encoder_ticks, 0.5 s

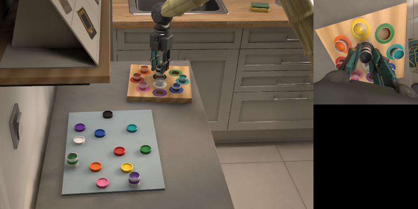R joints 158 26 -44 94 -3 -53 -88, 528 -781 937, 0 0 -100, -64 77 0, 31. Torso joints 468. Camera 1083 715 1833, -28 -78 -56, -95 32 3
3851,2348,1543,3114,2013,1448,1046,31,468

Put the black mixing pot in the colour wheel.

3834,2357,1546,3124,2020,1475,1040,0,469
